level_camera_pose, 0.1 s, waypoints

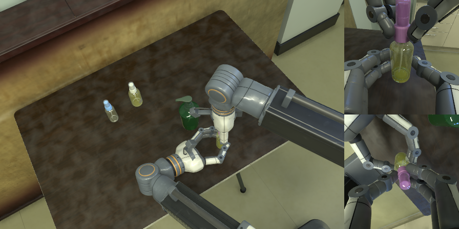R 67 840 402, 3 100 2, 1 -2 100, 9, tips 0 -12 145, 12 15 146, -12 13 146. L 65 896 402, 82 21 53, 54 -1 -84, 26, tips 0 21 145, 12 -22 146, -12 -22 146. Camera 983, -8 87 48, 100 9 0
R517710350503600502501498600009t500500500i500500500m500500500 L516724350582521553554499416026t500500500i500500500m500500500

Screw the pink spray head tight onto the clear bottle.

R517710351503600502530497595000t500517492i500488495m500488495 L516724350582520554556499417011t500482493i500515495m500516495
